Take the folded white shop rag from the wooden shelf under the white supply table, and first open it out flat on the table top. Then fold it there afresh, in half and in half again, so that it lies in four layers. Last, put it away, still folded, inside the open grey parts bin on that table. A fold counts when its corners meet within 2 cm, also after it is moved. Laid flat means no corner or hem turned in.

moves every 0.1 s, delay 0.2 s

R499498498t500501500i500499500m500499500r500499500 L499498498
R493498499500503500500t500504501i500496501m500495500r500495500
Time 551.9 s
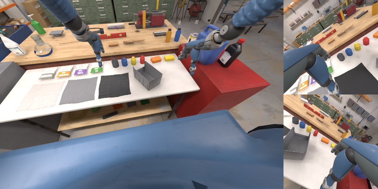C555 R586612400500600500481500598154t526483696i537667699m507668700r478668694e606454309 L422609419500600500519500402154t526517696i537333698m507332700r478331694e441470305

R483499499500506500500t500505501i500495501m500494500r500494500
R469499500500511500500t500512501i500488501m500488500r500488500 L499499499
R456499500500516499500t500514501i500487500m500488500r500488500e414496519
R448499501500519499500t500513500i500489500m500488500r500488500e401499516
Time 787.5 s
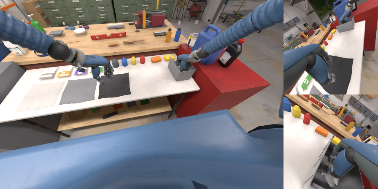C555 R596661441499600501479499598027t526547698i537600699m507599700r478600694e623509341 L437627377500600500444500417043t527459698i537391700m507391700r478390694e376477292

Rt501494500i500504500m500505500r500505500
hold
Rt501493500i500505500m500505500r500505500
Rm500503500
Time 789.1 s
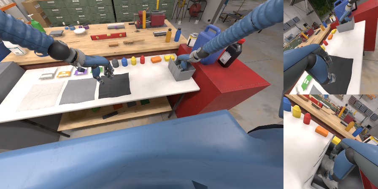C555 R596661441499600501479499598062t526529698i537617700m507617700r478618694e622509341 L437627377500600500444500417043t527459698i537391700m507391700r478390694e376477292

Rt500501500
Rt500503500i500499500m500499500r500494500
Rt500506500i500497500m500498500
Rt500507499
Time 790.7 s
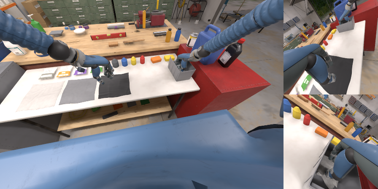C555 R596658440499600501479499598050t526536698i537612700m507611700r478607694e622507340 L437627377500600500444500417043t527459698i537391700m507391700r478390694e376477292

R499445499m500503500r500508500
R499442499t500501500i500501500m500501500r500504500
R501441499i500499500m500499500
R505443502i500499500m500499500
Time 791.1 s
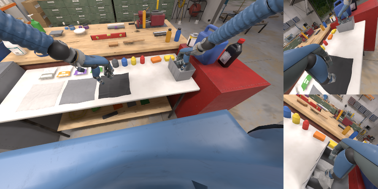C555 R596643440500600501479499598053t526535698i537614700m507614700r478614694e621496337 L437627377500600500444500417043t527459698i537391700m507391700r478390694e376477292

R511448507
R516456509
R517467510e500497498
R515477508e499501502
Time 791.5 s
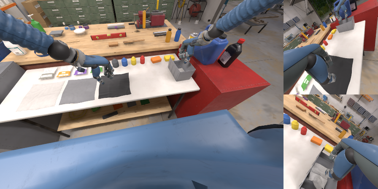C555 R598626442500600501479499598051t526536698i537613700m507613700r478614694e619484331 L437627377500600500444500417043t527459698i537391700m507391700r478390694e376477292

R509487504e498504505
Re497506506
hold
hold
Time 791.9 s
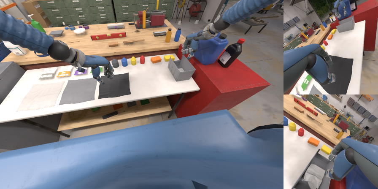C555 R603619444500600500479500598051t526536698i537613700m507613700r478614694e620482329 L437627377500600500444500417043t527459698i537391700m507391700r478390694e376477292

hold
hold
hold
R494504497t500502500r500498500
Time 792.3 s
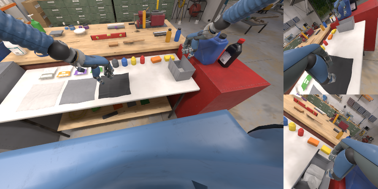C555 R603619445500600500479500598051t526536698i537613700m507613700r478614694e620482329 L437627377500600500444500417043t527459698i537391700m507391700r478390694e376477292

R489510496501500500500t500506499i500498500m500498500r500496500
R483520494t500502500i500500501m500499500
R481528494501501500500t500508498i500496499m500497499
R484537494t500500501i500497500m500497500
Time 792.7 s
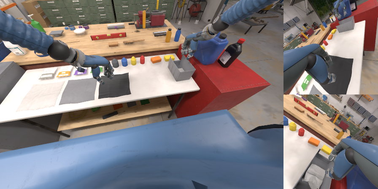C555 R601621444500600501479500598046t527540698i537612700m507612700r478612694e619482329 L437627377500600500444500417043t527459698i537391700m507391700r478390694e376477292

R489543496t500504499i500496499m500498499
R494546497t500497501i500499501m500499501
R498547498
R499547498
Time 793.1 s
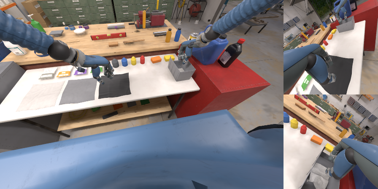C555 R596634443500600501480499598040t527543697i537609699m507610699r478610694e617487334 L437627377500600500444500417043t527459698i537391700m507391700r478390694e376477292

R500546498t500499500
R499540498
R500533498
R499523499
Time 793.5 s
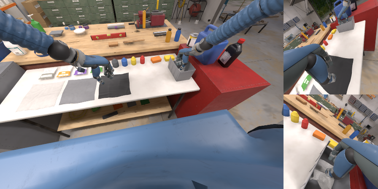C555 R596650443500600500479500598043t526540698i537609700m507610700r478610694e619499339 L437627377500600500444500417043t527459698i537391700m507391700r478390694e376477292

R500515498
R499507499
hold
R500499499501500500500
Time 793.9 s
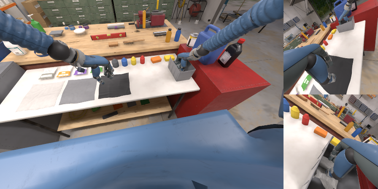C555 R596659443500600500480500598043t526540698i537609700m507610700r478610694e620507342 L437627377500600500444500417043t527459698i537391700m507391700r478390694e376477292

hold
hold
hold
hold
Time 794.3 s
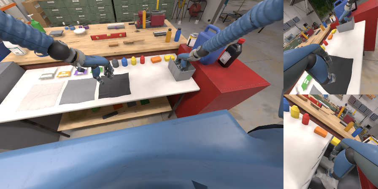C555 R596659443500600501480499598043t526540698i537609700m507610700r478610694e621508342 L437627377500600500444500417043t527459698i537391700m507391700r478390694e376477292

R499501499
R498505500
hold
hold
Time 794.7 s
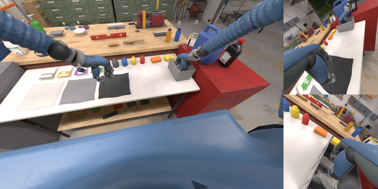C555 R596660443500600501480499598043t526540698i537609700m507610700r478610694e621509342 L437627377500600500444500417043t527459698i537391700m507391700r478390694e376477292

R499501498
hold
Rm500500499
hold
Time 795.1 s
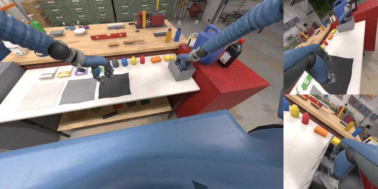C555 R596661443500600501480499598042t527541698i537609700m507609700r478610694e621510342 L437627377500600500444500417043t527459698i537391700m507391700r478390694e376477292

hold
R499499498
Rt500501500i500497499r500493500
Rt500506499i500494499m500499500
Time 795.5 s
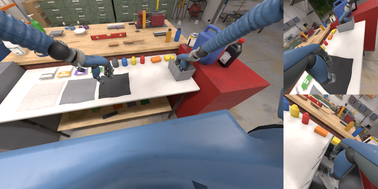C555 R596661443500600501480499598042t527541698i537609700m507609699r478610694e621510343 L437627377500600500444500417043t527459698i537391700m507391700r478390694e376477292

Rt501511498i500492498m500498500
Rt501512498i500493499m500497500
Rt501515497i500492498m500495499r500498500
Ri500494499
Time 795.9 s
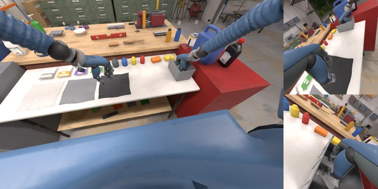C555 R596661443500600501480499598031t527548697i537602699m507608699r478604694e620510342 L437627377500600500444500417043t527459698i537391700m507391700r478390694e376477292

Rt501511497i500493498m500495499r500497500
Ri500495499m500496499r500496500
R499498499t500506498i500495499m500496499
Rt500504500m500497500r500497500
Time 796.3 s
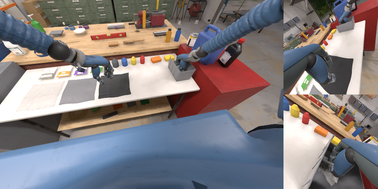C555 R596661443500600501480499598011t528561694i537594697m507602698r478601694e621510342 L437627377500600500444500417043t527459698i537391700m507391700r478390694e376477292

Rt500507499i500494499m500497500
Rt500508498i500493499m500497500r500498500
Rt501510497i500492498m500496499r500497500
R500499499i499491498m500496500r500497500
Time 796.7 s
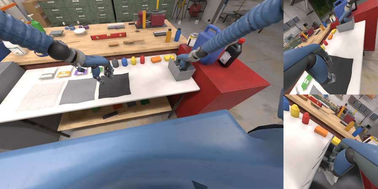C555 R596661443500600501480499598006t528563694i537593698m507598697r478598694e621510342 L437627377500600500444500417043t527459698i537391700m507391700r478390694e376477292

Rt501509498i499492498m500496500r500497500
Rr500497500
Rt501510497i500491497m500497499r500497500
Rt501509497m500497500r500497500
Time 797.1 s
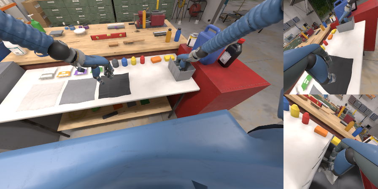C555 R596661443500600501480499598001t528566694i536591698m507594697r478594694e621510342 L437627377500600500444500417043t527459698i537391700m507391700r478390694e376477292

Rt500507498i500491498m500498500
Rt500506498i500492498
Rt500505499i500493498r500499500
Rt500503499i500494498r500498500
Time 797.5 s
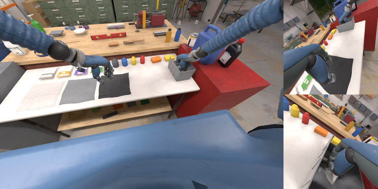C555 R596661443500600501480499598000t528566694i537591699m507592698r478591694e621510342 L437627377500600500444500417043t527459698i537391700m507391700r478390694e376477292

Rt500504499i500493498
Rt501512496i499489496m500497499
Rt501513495
Rt501514495i499488496
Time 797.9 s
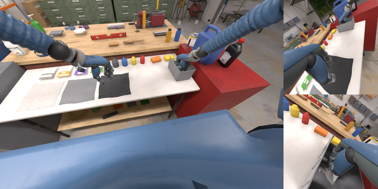C555 R596661443500600501480499598000t528565695i537590699m507592697r478589694e621510342 L437627377500600500444500417043t527459698i537391700m507391700r478390694e376477292

hold
Rm500498500
R499498498r500499500
R499495498
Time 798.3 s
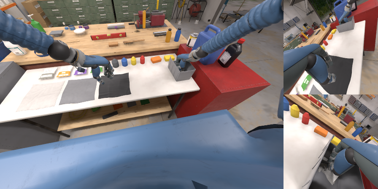C555 R596661443500600501480499598000t527566695i536590699m507590697r478589694e621510342 L437627377500600500444500417043t527459698i537391700m507391700r478390694e376477292

R499492498t502514495i500487496m500497499
R500488498
R500484498t502515495
R500478497r500499500
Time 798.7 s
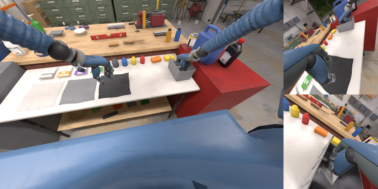C555 R596660443500600501480499598000t527566695i537590699m507589697r478588694e621510342 L437627377500600500444500417043t527459698i537391700m507391700r478390694e376477292

R500474496i499487495
R500470495t501516495i499486495m500498499
R501467493r500499500
R502467490
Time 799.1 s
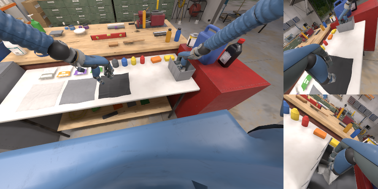C555 R596654442500600502480498598000t527566695i537590699m507588697r478587694e621505340 L437627377500600500444500417043t527459698i537391700m507391700r478390694e376477292

R502469485i499485495m500497499r500499500
R503476478
R504483474t502516494
R505489474i500484494m501497499r500499500
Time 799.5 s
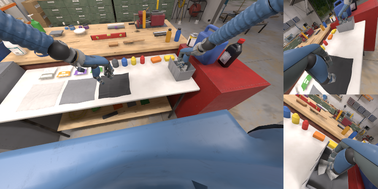C555 R597644439500600502480498598000t527566696i537590700m507588697r478586694e621496336 L437627377500600500444500417043t527459698i537391700m507391700r478390694e376477292

R504493478
hold
hold
Rt501517494m500497499
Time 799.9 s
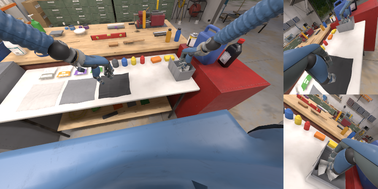C555 R598641432500600502480498598000t528566696i538590700m508588698r478585694e624490332 L437627377500600500444500417043t527459698i537391700m507391700r478390694e376477292

R499498498
hold
hold
hold
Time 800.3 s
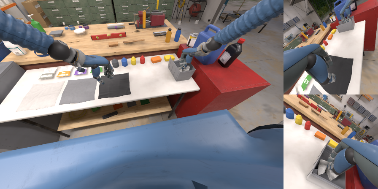C555 R598641431500600501480498598000t528566696i538590700m508588698r478585693e624489331 L437627377500600500444500417043t527459698i537391700m507391700r478390694e376477292

hold
hold
hold
hold
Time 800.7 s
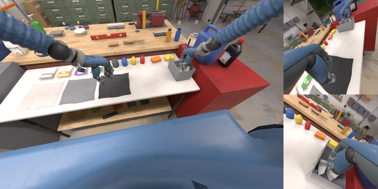C555 R598641431500600501480499598000t528566696i538590700m508588698r478585693e624489331 L437627377500600500444500417043t527459698i537391700m507391700r478390694e376477292

hold
hold
hold
R500501499
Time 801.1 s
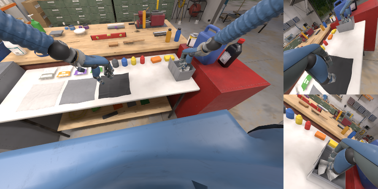C555 R598641431500600501480499598000t528566696i538590700m508588698r478585693e624489331 L437627377500600500444500417043t527459698i537391700m507391700r478390694e376477292

R500505498
R500511498
R499515499
R498517504
